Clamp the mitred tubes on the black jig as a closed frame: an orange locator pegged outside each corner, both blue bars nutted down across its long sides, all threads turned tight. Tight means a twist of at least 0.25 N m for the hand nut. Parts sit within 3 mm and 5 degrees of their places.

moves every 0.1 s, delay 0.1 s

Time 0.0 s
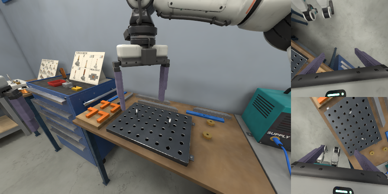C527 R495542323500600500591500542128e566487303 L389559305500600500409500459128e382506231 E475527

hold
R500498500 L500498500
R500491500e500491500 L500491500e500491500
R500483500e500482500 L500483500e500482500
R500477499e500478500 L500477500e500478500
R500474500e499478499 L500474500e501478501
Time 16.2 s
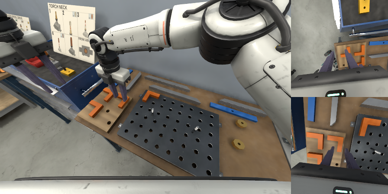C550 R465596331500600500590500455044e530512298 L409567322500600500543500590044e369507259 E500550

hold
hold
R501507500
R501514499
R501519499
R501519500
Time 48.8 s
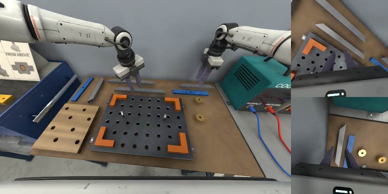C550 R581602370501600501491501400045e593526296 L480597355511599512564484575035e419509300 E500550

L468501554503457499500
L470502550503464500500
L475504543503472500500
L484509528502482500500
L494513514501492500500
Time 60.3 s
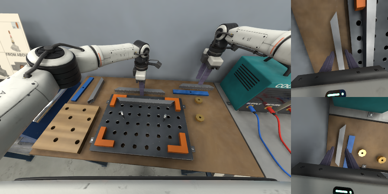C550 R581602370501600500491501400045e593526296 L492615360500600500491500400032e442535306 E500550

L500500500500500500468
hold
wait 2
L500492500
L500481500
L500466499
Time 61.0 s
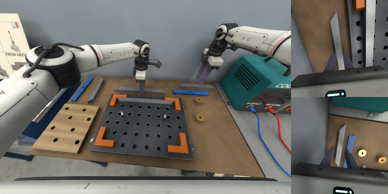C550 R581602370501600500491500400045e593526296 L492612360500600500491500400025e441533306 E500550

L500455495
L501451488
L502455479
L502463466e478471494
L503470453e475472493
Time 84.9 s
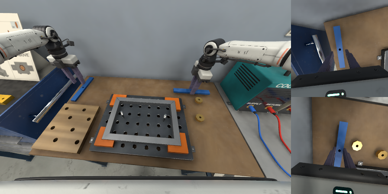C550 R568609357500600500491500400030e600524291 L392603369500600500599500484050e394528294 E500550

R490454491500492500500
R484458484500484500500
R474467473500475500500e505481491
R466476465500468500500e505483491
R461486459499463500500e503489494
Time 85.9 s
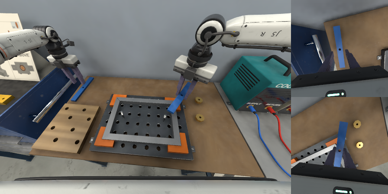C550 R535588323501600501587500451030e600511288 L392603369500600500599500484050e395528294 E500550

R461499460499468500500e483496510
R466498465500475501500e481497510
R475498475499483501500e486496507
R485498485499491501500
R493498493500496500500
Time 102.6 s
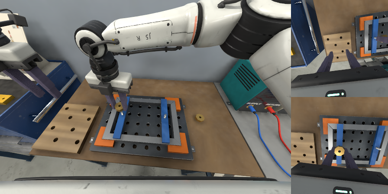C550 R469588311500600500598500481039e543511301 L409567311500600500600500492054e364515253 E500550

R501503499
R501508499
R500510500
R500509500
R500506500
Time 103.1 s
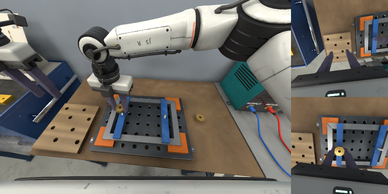C550 R469592311500600500598500481039e543513301 L409567311500600500600500492054e364515253 E500550

R500504500
R500502500
R500501499
hold
hold
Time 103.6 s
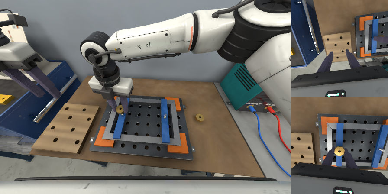C550 R469593311500600500598500481039e543514302 L409567311500600500600500492054e364515253 E500550

R500499501499500500500
R499499501
hold
hold
hold
R500500500500499501500
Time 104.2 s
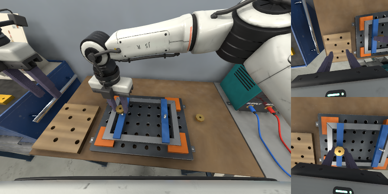C550 R469593311500600500598500481039e542514302 L409567311500600500600500492054e364515253 E500550

R500500499
hold
hold
hold
R501501501501501499500
R501504501
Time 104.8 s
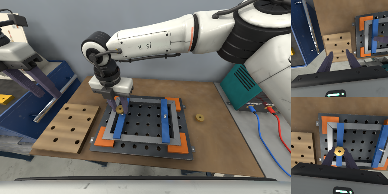C550 R469594311500600500598500481039e543514302 L409567311500600500600500492054e364515253 E500550

R500506500
R500508500
R500508500
R500507500
R500505500
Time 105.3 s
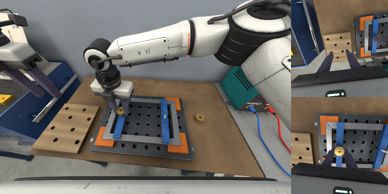C550 R469598311500600500598500481039e542516302 L409567311500600500600500492054e364515253 E500550

R500503500
hold
hold
R500502501500500500512
hold
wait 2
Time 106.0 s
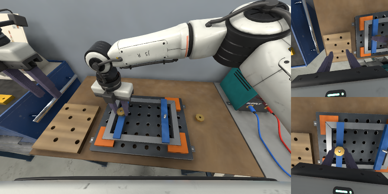C550 R469598311500600500598500481049e542517302 L409567311500600500600500492054e364516253 E500550

R500501500
hold
R500495499
R500487500
R501476500500501500500
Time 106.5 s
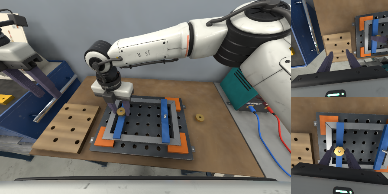C550 R469596311500600500598500481051e542515302 L409567311500600500600500492054e364515253 E500550

R503463500
R513460500500501500508
R530466500500503500500
R546478500500504500500
R557490501500505500500e555490496
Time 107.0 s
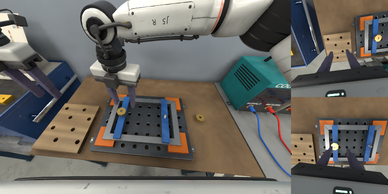C550 R481579311500600501597500477059e556506300 L409567311500600500600500492054e364516253 E500550

R562498501499506500500e559494492
R563501501499506499500
R563501500499506499500
R563501500499507499500
R563501501499507499500
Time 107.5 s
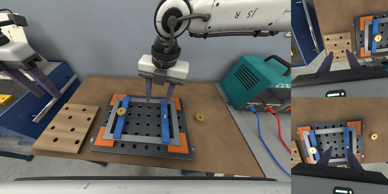C550 R515578311499600501594501465059e588506293 L409567311500600500600500492054e364516253 E500550

R563500501500507499500e552506471
R564500501500507499500e549507466
R564501500499507499500e545511464
R563503501499506499500
R561505501500505499500
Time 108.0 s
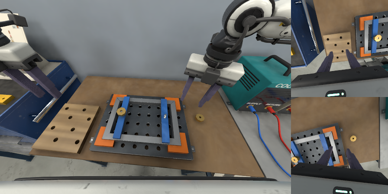C550 R549578312499600501589501454059e615513274 L409567311500600500600500492054e364516253 E500550

R552515500500505499500
R538528500499504498500
R522538501499502498500
R509542501500501499500e504512497
R503538500
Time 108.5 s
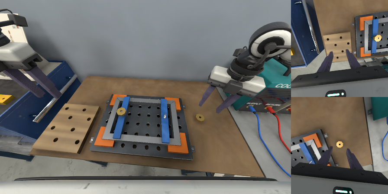C550 R566594312500600500586500449059e624522264 L409567311500600500600500492054e364516253 E500550

R501528500
R500517500
R500507500
hold
hold
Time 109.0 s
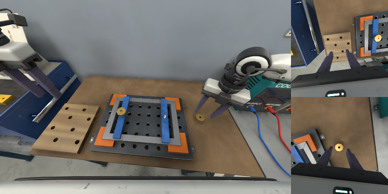C550 R566602312500600500586500449059e624525264 L409567311500600500600500492054e364515253 E500550

R499507501
R499514501
R499519500
R500519500
R500518500
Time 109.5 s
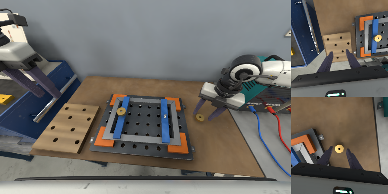C550 R566609312500600500586500449059e624527266 L409567311500600500600500492054e364515253 E500550

R500515500
R499510500
R500507500
hold
hold
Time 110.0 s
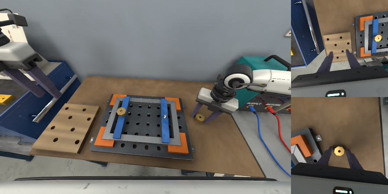C550 R566614312500600500586500449059e623529267 L409567311500600500600500492054e364515253 E500550

R500500501500500500460
R500500500500500500460
R500501500500500500460
hold
R500500500500500500460
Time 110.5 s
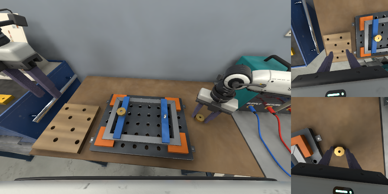C550 R566615312500600500586500449039e623529267 L409567311500600500600500492054e364515253 E500550

R500500500500500500490
R500500500500500500490
R500500500500500500490
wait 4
R500491500 L506502500500502500500
R499480500 L514505500500504500500
R498466500e500486497 L527510500500509500500
R495456499499498500500e499482498 L538515500500515500500
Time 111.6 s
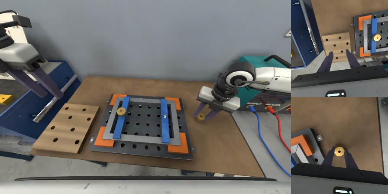C550 R566607312500600501586500449039e624526266 L415570312500600500599500485054e366514256 E500550

R487453499499488500500e495482504 L547518499500520500500e516486526
R479456498500476500500e490482511 L552519500500523499500e520486530
R469464497500464500500e484482518 L553519500500525499500e524489534
R461474496500455500500e479484525 L553520500500527499500e528493535
R457484495500452500500e475488528 L553520500500527499500e532494536
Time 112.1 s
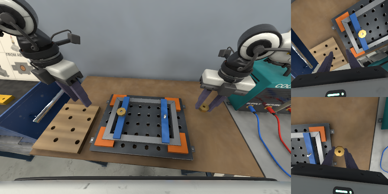C550 R554587311500600500599500489039e617517273 L439579311499600499586501448054e378508274 E500550

R456491495500452500500e472491529 L553519500500525499500e535496536
R454497495500452500500e469494530 L550518501500521499500e535499532
R453500495500452500500e467496529 L544516501500517498500
R452501495500456500500e464498528 L532511501501511498500
R455502495500462501500e465499524 L519506501501506499500
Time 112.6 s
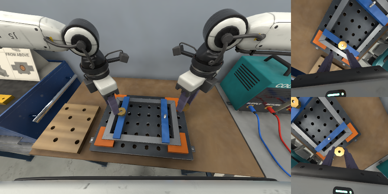C550 R530584308501600500569499572039e599513289 L465589311499600499559500419054e397507290 E500550

R470508496500476501500 L509503500
R486513499500489501500
R497510500
R500503500
R500500500500500500500
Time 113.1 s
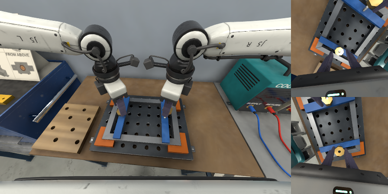C550 R519588307500600500544500590039e592515294 L469590311500600500556500417054e398507291 E500550

hold
hold
R500503500
R499507500
R499510500
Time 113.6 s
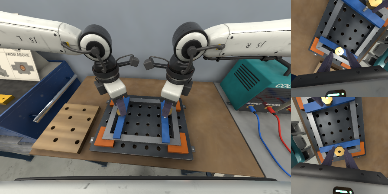C550 R519589307500600500544500590039e592516294 L469590311500600500556500417054e398507291 E500550

R500509500
R500507499
R500505500
hold
hold
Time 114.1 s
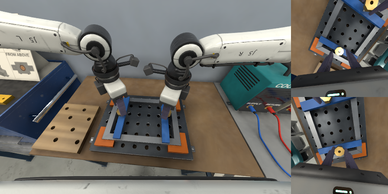C550 R518593307500600500544500590039e592518295 L469590311500600500556500417054e398507291 E500550

hold
R499499499
hold
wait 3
R500502500
R500505500
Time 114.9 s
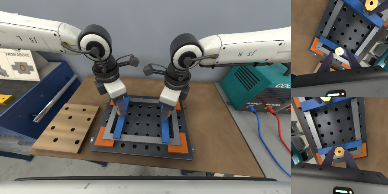C550 R518593307500600500544500590039e592518295 L469590311500600500556500417054e398507291 E500550

R500507500
R501508500
R501508500
R500507500
R500505500
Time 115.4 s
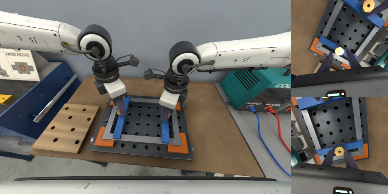C550 R518598307500600500544500590039e592520295 L469590311500600500556500417054e398507291 E500550

R500503500
hold
hold
L500501501500481500500
L500502501500462500500
L500504501500454500500
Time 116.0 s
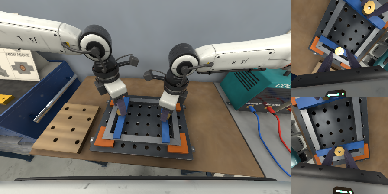C550 R518598307500600500544500590039e592520296 L469590311500600500571500430054e399506291 E500550

L500507500500456500500
L500511500500469500500e504495500
L500513500501483500500e503498501
L500511500501493500500
L500509500500498500500
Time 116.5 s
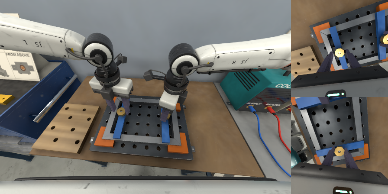C550 R518598307500600500544500590039e592520296 L469595311500600500598500480054e400505291 E500550

L500507501
L500505500
hold
L500501500500500500460
L500500501500500500460
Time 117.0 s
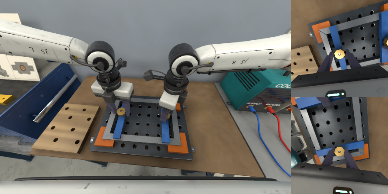C550 R518598307500600500544500590039e592520296 L469598311500600500598500481054e400506292 E500550

L500500501500500500460
L500500500500500500460
L500500500500500500490
L500500500500500500490
R500501500500504500500 L500500500500504500490
R500502500500523500500 L500500500500523500500
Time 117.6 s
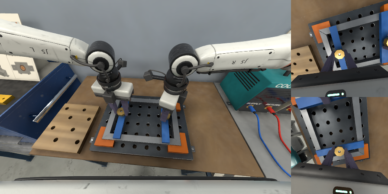C550 R518598307500600500544500590039e592520296 L469598311500600500598500480038e400507292 E500550

R500502500500542500500e500494499 L500500500500543500500
R500502500500551500500 L500500500500552500500
R501502500500553500500 L500500500500553500500
R501502500500554500500 L500500500500553500500e498506501
R500502500500554500500 L500500500500553500500
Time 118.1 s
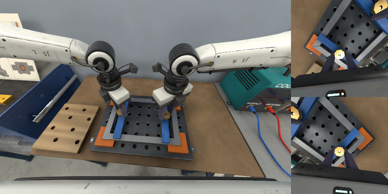C550 R519598307500600500596500529039e592518295 L469598311500600500551500414038e399511293 E500550

R500502500500553500500e499493499 L499500500500553500500
R500502500500553500500 L499500500500554500500
R500502499500554500500 L500500500500554500500e499505501
R500502499501554500500 L500500501499553500500
R500502499500553500500 L500500501499553500500
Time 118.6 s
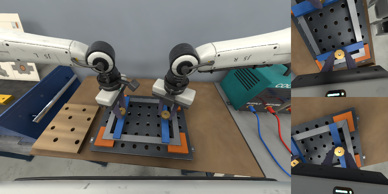C550 R519598307500600500576500435039e591515295 L469598311500600500455500411038e398514294 E500550

R500502499500553500500e498492499 L500500501499554500500e499505501
R500502499501554500500 L500500501499554500500
R499502499501554500500 L500500501499553500500
R499502499501554500500 L500500501499553500500
R499502499501553500500e497491498 L500500501499554500500e500503502
